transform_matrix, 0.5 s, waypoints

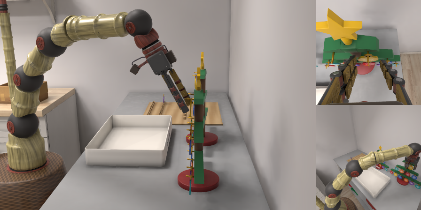R 615 -520 1124, 45 -13 -88, -27 -96 0, 53. Base. Camera 351 -1554 1410, 17 95 -26, 98 -18 -3
matrix: 0.851 -0.267 0.453 0.615 -0.233 -0.964 -0.129 -0.520 0.471 0.004 -0.882 1.124; gripper: 0.053
base: 0.000 0.000 0.000

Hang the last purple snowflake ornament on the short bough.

matrix: 0.851 -0.267 0.453 0.568 -0.233 -0.964 -0.130 -0.491 0.471 0.005 -0.882 1.165; gripper: 0.056
